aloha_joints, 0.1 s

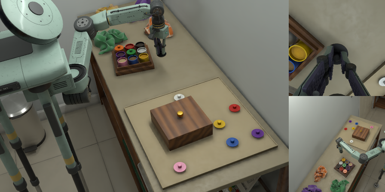R joints -73 108 85 88 -108 -95 -53, 710 248 127, 0 0 -100, 59 -81 0, 14. Torso joints 619. Base. Camera 214 -1371 1290, 17 74 -65, 94 -32 -12
[-1.281, 1.882, 1.487, 1.542, -1.884, -1.659, -0.919, 0.11, 0.619, 0.000, 0.000, 0.000]

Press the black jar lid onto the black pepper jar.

[-1.341, 1.879, 1.478, 1.482, -1.871, -1.690, -0.804, 0.00, 0.618, 0.000, 0.000, 0.000]
